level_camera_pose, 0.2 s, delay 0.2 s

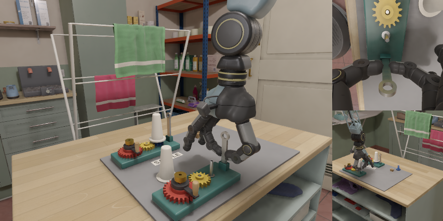R 133 240 456, -4 100 5, -61 -6 79, 7, tips 0 -19 157, 30 95 176, 0 11 159, -30 95 176. Camera 1163, -1 26 97, 100 3 0
R533560364496600505439494579007t500500500i500500500m500500500r500500500

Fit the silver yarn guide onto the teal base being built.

R533560364496600505439493579010t500498500m500501500
